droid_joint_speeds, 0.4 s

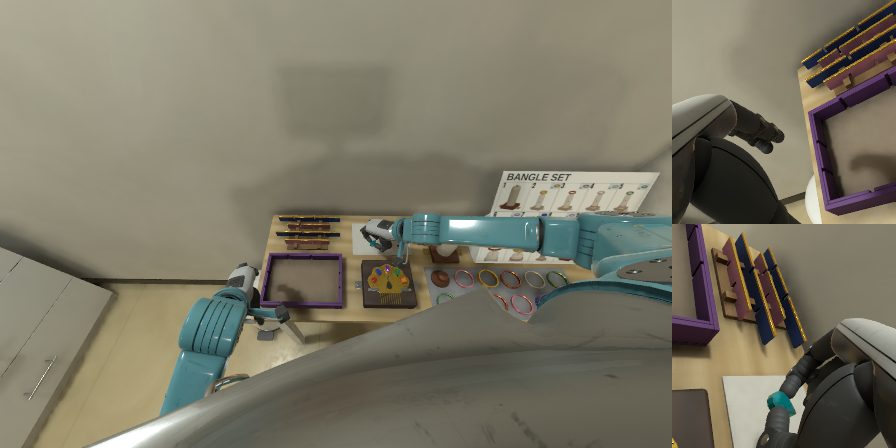R joints 28 61 -67 109 18 -35 46, 392 -251 872, 5 1 -100, 90 43 5, 4, tips 18 33 106, 19 59 108, 7 45 65. L joints -7 9 -36 132 -20 -88 32, 319 97 950, 0 0 -100, -100 0 0, 96, tips 15 12 123, 21 -106 124, 4 -106 125. Torso joints 436. Base. Camera 100 -24 1482, 54 -19 -82, -33 -94 0

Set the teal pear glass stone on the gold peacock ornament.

[0.74, 0.37, -1.12, 0.13, 1.13, 0.78, -1.67, 1.00, 0.000, 0.000, 0.000, 0.000, 0.000, 0.000, 0.000, 0.000, 0.000, 0.00, 0.00, 0.00, 0.00, 0.00, 0.00, 0.00, 0.00, 0.000, 0.000, 0.000, 0.000, 0.000, 0.000, 0.000, 0.000, 0.000, 0.000, 0.000, 0.000, 0.000]
